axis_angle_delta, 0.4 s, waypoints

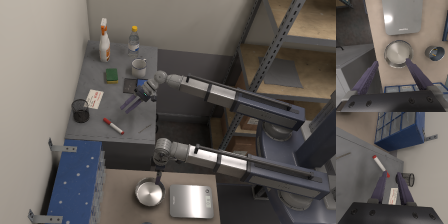R 809 -245 1017, 68 43 -60, 66 2 75, 28. L 634 47 922, 0 0 -100, 0 100 0, 80. Camera 756 697 2229, -10 -61 -78, -99 0 13

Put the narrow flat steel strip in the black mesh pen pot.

right position: -7.3 0.1 -0.2; rotation: 0.70 0.52 -0.49 34.4
left position: 0.0 0.0 -0.1
